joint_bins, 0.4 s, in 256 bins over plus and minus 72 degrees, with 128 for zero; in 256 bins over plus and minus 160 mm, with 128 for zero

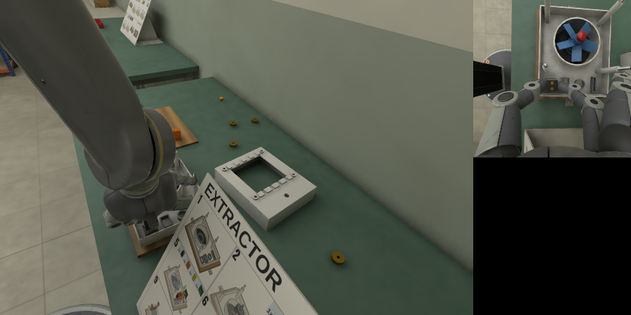R joints 16 25 -7 137 40 42 -76, 410 -28 75, 7 41 -91, 100 -9 4, 19, tips 0 -22 176, 30 115 165, 0 19 178, -30 110 168. Torso joints 823. Base. Camera 344 -406 511, 48 62 -63, 81 -58 5

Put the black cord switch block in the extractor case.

130 129 130 130 134 124 122 6 128 128 128 128 128 128 128 128 128 128 128 128 128 128 128 128
